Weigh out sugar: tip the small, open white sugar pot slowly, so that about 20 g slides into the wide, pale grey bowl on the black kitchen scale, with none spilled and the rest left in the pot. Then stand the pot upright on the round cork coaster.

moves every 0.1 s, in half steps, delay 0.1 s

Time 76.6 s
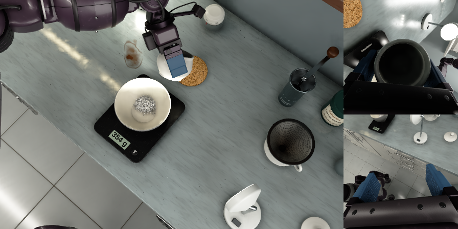C572 R512674187502561579600503495094e490705091 L503707350531574441521434428088e408660349

L530528537535508479500
L528532536533508480500
L527534534534508482500e511502499
L523536531535508481500
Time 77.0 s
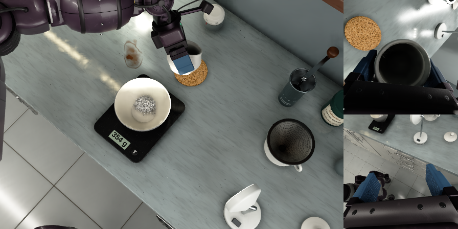C572 R512674187502561579600503495094e490705091 L510713358539581457508450414088e411662349

L521534526535510481500
L515538522535508481500
L517536517533508480500
L511536515535508479500
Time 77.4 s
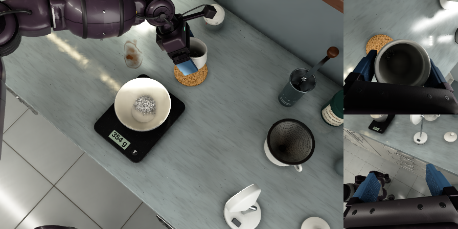C572 R512674187502561579600503495094e489705091 L514721363548584475497473404088e412663349

L509538514533508480500
L509552514530508484500
L510566511525506486500
L507568506515504491500
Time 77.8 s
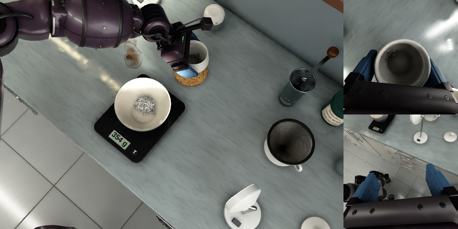C572 R512674187502561579600503495094e489705091 L516730366557581490489495401088e411664349

L502558504
L499542503
L498530501
L500516500
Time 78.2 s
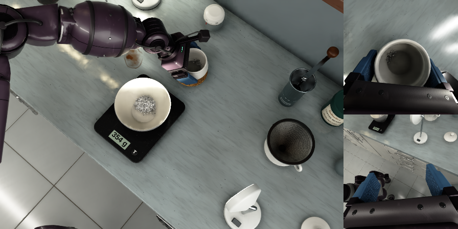C572 R512674187502561579600503495094e489705091 L517741367560580493488500401088e413668350

L500508500
hold
hold
hold
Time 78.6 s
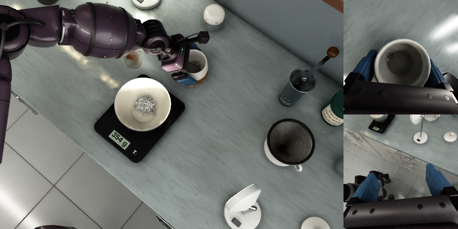C572 R511674187502561579600503495094e489705091 L517742366560580493488500401088e413669350

hold
L500506500501500502510
hold
hold
hold
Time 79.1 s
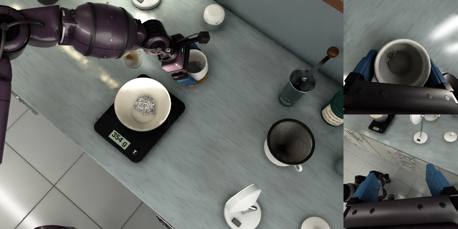C572 R512674187502561579600503495094e489705091 L517742366560580493488500401088e414669350

hold
hold
hold
hold
L497496499
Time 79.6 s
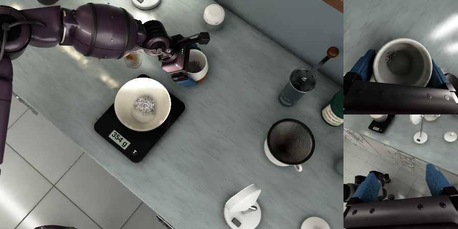C572 R512674187502561579600503495094e489705091 L517743367559580493488500401094e414670350

L493488499
L489476501
L479452503
L471432505
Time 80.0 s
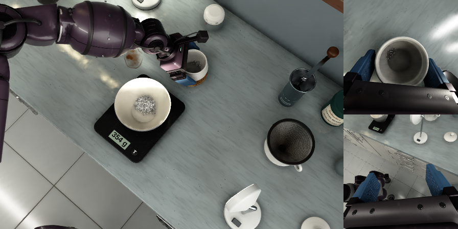C572 R512674187502561579600503495094e489705091 L515740367559580493488500401094e412668350

L469418504
L472418502
L477422502
L481428502
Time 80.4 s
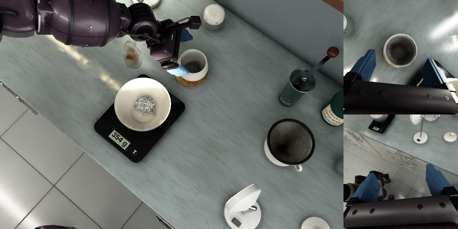C572 R512674187502561579600503495094e489705091 L509724367560580493488500401094e404659349

L486440502
L490454502
L495474503
L498490501
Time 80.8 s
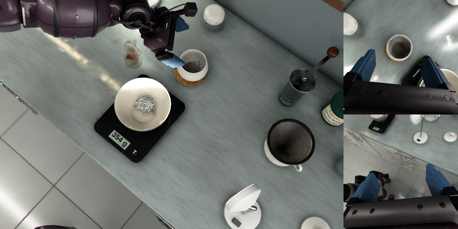C572 R512674187502561579600503495094e489705091 L507713368559580493488500401094e399654347

hold
hold
hold
hold
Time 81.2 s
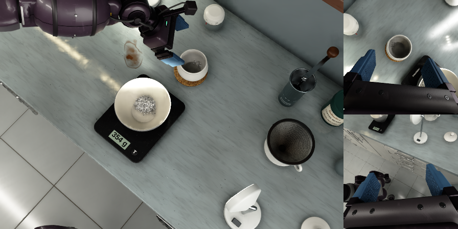C572 R512674187502561579600503495094e489705091 L507712368559580493488500401094e399654347

hold
hold
hold
hold
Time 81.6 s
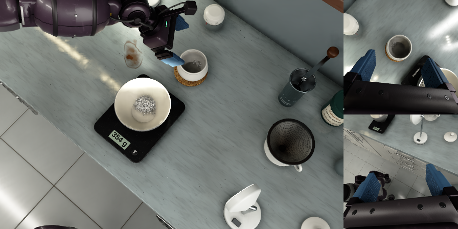C572 R512674187502561579600503495094e489705091 L507712368559580493488500401094e399654347

hold
hold
hold
hold
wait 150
done
